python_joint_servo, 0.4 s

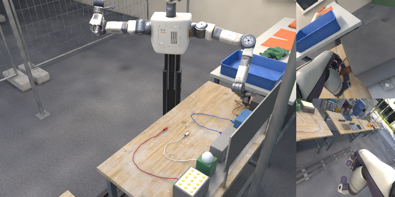R joints -51 79 106 120 99 -105 20, 318 -461 528, 0 0 -100, 100 0 0, 20, tips 17 22 106, 17 71 108, 6 44 75, -10 40 66, -22 39 59. L joints 72 75 -120 88 -110 79 0, 311 600 35, 9 16 -98, 89 -46 0, 5, tips 17 -33 105, 18 -60 107, 6 -45 62, -10 -42 56, -22 -42 51. Torso joints 849. Base. Camera 1982 254 1221, -80 -19 -57, -20 98 -3
right.servo_j([-0.897, 1.379, 1.854, 2.092, 1.724, -1.841, 0.349])
right.gripper.move(0.020)
right.move_thumb(0.017, 0.022, 0.106)
right.move_index(0.017, 0.071, 0.108)
right.move_middle(0.006, 0.044, 0.075)
right.move_ring(-0.010, 0.040, 0.066)
right.move_little(-0.022, 0.039, 0.059)
left.servo_j([1.263, 1.316, -2.088, 1.544, -1.920, 1.381, 0.008])
left.gripper.move(0.005)
left.move_thumb(0.017, -0.033, 0.105)
left.move_index(0.018, -0.060, 0.107)
left.move_middle(0.006, -0.045, 0.062)
left.move_ring(-0.010, -0.042, 0.056)
left.move_little(-0.022, -0.042, 0.051)
torso.move(0.849)
base.move(0.000, 0.000, 0.000)

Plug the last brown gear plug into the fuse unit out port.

right.servo_j([-0.898, 1.380, 1.853, 2.092, 1.724, -1.840, 0.350])
right.move_ring(-0.010, 0.041, 0.066)
left.servo_j([1.260, 1.309, -2.085, 1.523, -1.915, 1.378, -0.001])
left.gripper.move(0.000)
left.move_thumb(0.021, -0.058, 0.090)
left.move_index(0.024, -0.035, 0.090)
left.move_middle(0.006, -0.045, 0.063)
left.move_ring(-0.011, -0.042, 0.056)
left.move_little(-0.021, -0.041, 0.052)
